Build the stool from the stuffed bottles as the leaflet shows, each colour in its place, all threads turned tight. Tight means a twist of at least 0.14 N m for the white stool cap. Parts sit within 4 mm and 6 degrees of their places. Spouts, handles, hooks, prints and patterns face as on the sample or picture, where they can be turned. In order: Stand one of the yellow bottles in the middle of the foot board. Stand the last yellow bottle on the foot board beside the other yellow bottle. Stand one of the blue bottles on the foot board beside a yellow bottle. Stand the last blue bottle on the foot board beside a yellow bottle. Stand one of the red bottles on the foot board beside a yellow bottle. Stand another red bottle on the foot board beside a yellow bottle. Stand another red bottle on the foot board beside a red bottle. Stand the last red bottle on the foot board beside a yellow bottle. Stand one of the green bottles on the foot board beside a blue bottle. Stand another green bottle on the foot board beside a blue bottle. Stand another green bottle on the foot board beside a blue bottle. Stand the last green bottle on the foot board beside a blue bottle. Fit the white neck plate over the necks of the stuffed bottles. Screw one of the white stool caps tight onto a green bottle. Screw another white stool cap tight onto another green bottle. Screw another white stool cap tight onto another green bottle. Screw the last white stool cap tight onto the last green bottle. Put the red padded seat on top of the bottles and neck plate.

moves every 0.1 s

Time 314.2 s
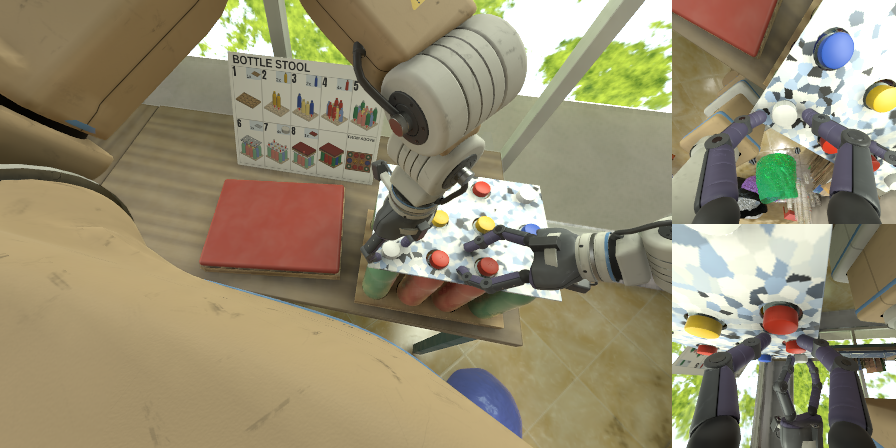C561 R556609292442576529456501410029t500477646i500523646e624529231 L524608297500600500586500551041t500529646i500472647e486510323 E531561

L499499500500450500500
L499499499500449500500e500506503
L499500500500449500500
Ri500504503 L499499500500451500500
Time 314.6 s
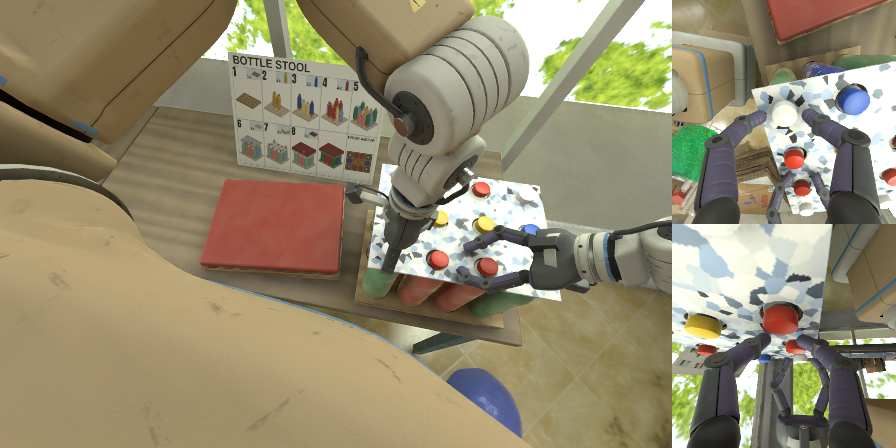C561 R556610292442576529456501410029t500477646i500523646e624529231 L524609297500600500525500597041t500529646i500472647e486513325 E531561

L498499500500450500500
L498499500500450500500e499507503
L498500500500450500500e500498499
Ri500506502 L499499499500449499500
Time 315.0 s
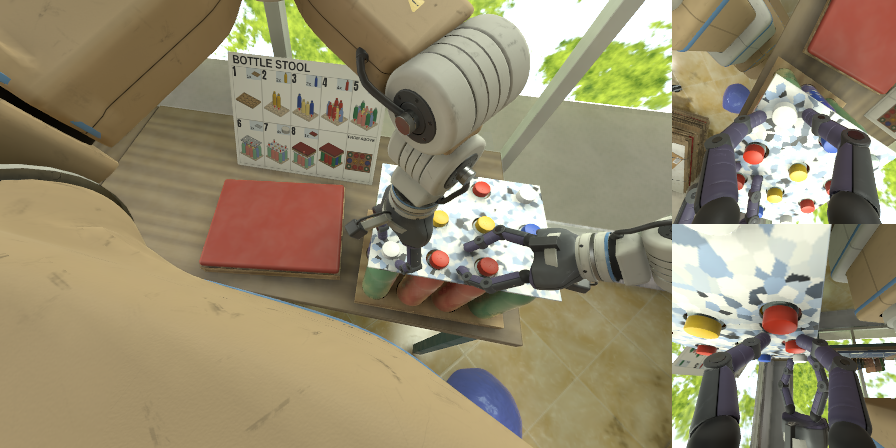C561 R556609292441576529456500410029t500476646i500522647e624529231 L524608297500600500451500587041t500529646i500472647e485515326 E531561

L499499499500449500500e500502501
L498499500500450500500e501499499
L499499500500451500500e500497499
Ri500506502 L499499500500449500500
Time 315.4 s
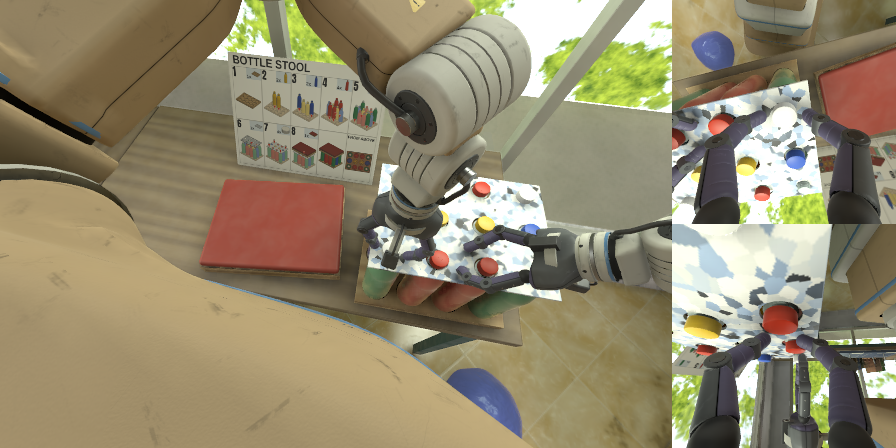C561 R556609292441576529456500410029t500476646i500522647e624529231 L524608297500600500404500529041t500529646i500472647e485515326 E531561

L498499500500450499500
L498499500500450499500e499504502
L498499500500453500500e501495498
Ri500506502 L499499500500472500500
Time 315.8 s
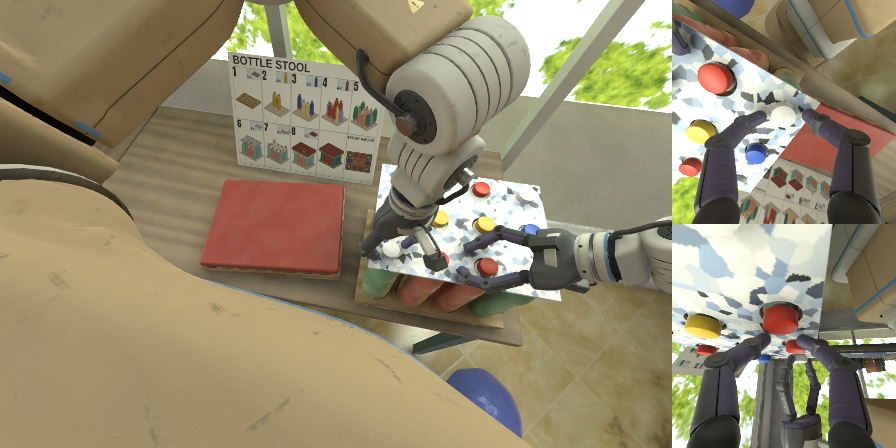C561 R556610292442576529456500410029t500476646i500522646e624529231 L524609297500600501408500460041t500529646i500472647e485516326 E531561

Ri500507502 L499499499500490500500
hold
hold
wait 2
L498500500
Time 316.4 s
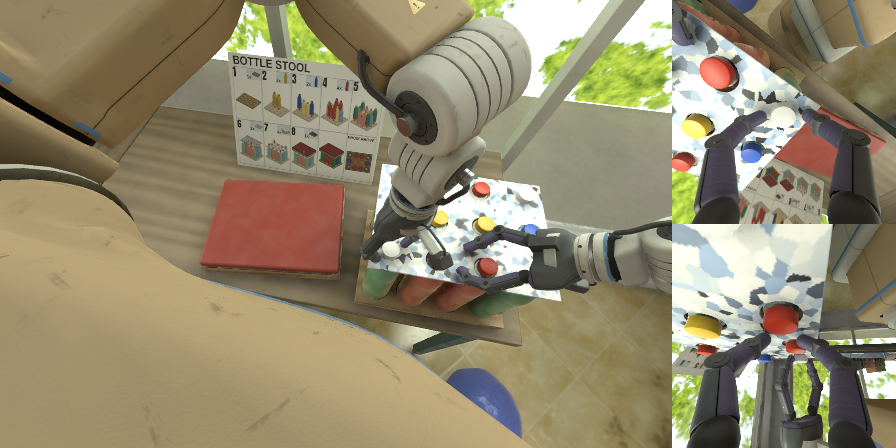C561 R556610292442576529456501410030t500477646i500523646e624529231 L523609297500600501410500457041t500529646i500472647e486516326 E531561

L497500500
Ri500507503
L498499500
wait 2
L499499500t500496500i500505500
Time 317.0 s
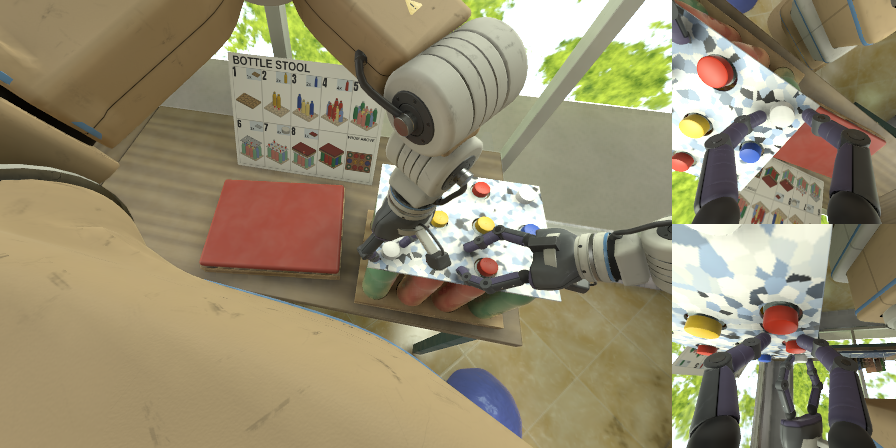C561 R556610292441576529456500410030t500477646i500523646e624529231 L523609297500600500410500457041t500529646i500472647e485516326 E531561

L499499501
Lt500496500i500505500
Ri500508503 Lt500496500i500505500
Lt500496500i500505500
